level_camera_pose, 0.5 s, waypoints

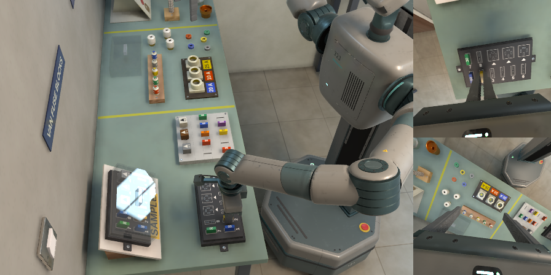R -82 875 1328, 0 100 0, 46 0 -89, 128. L 58 1123 613, 0 100 0, -11 0 99, 8. Camera 1174, 0 77 63, 100 1 0
R479719582500600500546500411128 L515781403500600500489500599008

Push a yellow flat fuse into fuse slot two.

L515783403500600500489500599000
